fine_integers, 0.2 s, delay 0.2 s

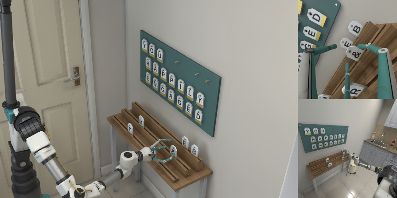R 786 -357 129, 99 4 -12, -12 0 -99, 80, tips 0 -47 199, 40 23 199, -41 23 200. Base. Camera -220 -1792 1536, 44 73 -52, 86 -51 1
78618,-35727,12928,-13166,12693,-11151,8035,0,-4652,19936,4012,2325,19908,-4058,2339,19968,0,0,0

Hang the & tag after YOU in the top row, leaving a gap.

78752,-35780,13076,-13166,12688,-11155,8057,0,-4704,19936,4042,2333,19910,-4071,2338,19973,-12,8,1
